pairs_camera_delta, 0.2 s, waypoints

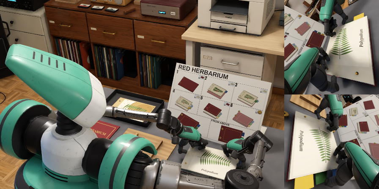R 361 269 1542, 6 78 62, -51 -51 69, 30, tips 15 16 107, 16 78 107, 6 44 75, -10 40 66, -22 39 60. L 209 238 1605, 11 79 60, -98 19 -8, 30, tips 15 -16 107, 16 -78 107, 6 -44 74, -10 -40 66, -22 -39 59. Base. Camera 1131, -7 -83 -56

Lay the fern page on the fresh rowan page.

R: position x=-8 y=+5 z=+9 rotation rx=-0.2 ry=-0.4 rz=+0.0 grip=-15 thumb thumb_x=+7 thumb_y=+2 thumb_z=-4 index index_x=+0 index_y=-1 index_z=+0 middle middle_x=+0 middle_y=+0 middle_z=+0 ring ring_x=+0 ring_y=+0 ring_z=+0 little little_x=+0 little_y=+0 little_z=+0 | L: position x=+7 y=+8 z=-2 rotation rx=-0.8 ry=-0.1 rz=-1.0 grip=-15 thumb thumb_x=+6 thumb_y=-3 thumb_z=-4 index index_x=+0 index_y=+0 index_z=+0 middle middle_x=+0 middle_y=+0 middle_z=+0 ring ring_x=+0 ring_y=+0 ring_z=+0 little little_x=+0 little_y=+0 little_z=+0 | base forward=+0 left=+0 turn_left=+0.0
